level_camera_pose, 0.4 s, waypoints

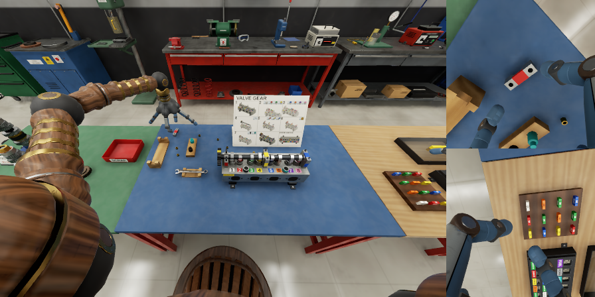R 863 432 239, 0 100 0, 79 0 61, 39, tips 0 -29 179, 145 0 158, 0 29 178, -140 0 163. L -320 615 749, 0 100 0, 6 0 100, 80, tips 0 50 178, 145 0 158, 0 -50 179, -146 0 157. Base. Head 10 48. Camera 689, 0 75 66, 100 0 0
R716608310500600500579500561039t500500500i500500500m500500500r500500500 L420654437500600500506500600080t500500500i500500500m500500500r500500500 B500500500 E500500

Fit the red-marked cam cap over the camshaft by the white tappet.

Rr494500494 L420666436500600500505500600081i502500498
